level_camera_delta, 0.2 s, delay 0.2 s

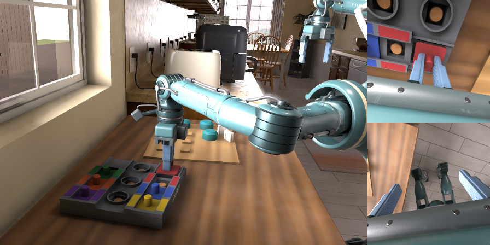R 498 118 1241, 0 100 0, 92 0 39, 110. L -26 365 794, -1 100 0, 20 0 98, 17. Base. Camera 416, 1 30 95, 100 -4 0

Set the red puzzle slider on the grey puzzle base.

R500500500 L500505500500500500515 B500500500
